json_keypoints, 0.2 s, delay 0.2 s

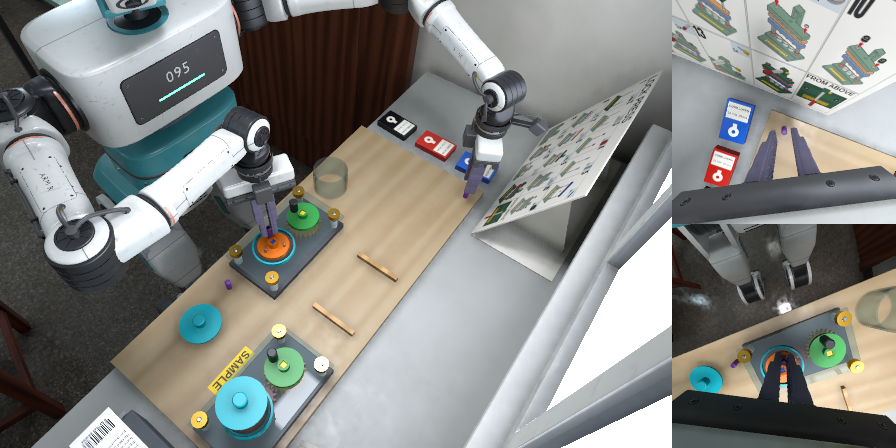R 345 -11 93, 7 -3 -100, 43 90 0, 10. L 571 395 64, 0 0 -100, 57 -82 0, 26. Base. Camera 820 -324 909, -38 42 -82, 73 68 0
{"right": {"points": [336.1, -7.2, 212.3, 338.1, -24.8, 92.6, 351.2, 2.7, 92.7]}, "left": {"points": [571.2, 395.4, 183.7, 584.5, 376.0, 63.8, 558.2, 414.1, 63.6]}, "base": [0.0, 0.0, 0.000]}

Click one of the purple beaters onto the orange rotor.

{"right": {"points": [337.1, -7.0, 194.3, 340.8, -20.2, 74.6, 349.3, -2.1, 74.6]}, "left": {"points": [572.3, 395.8, 182.4, 585.5, 376.2, 62.5, 559.1, 414.3, 62.3]}}
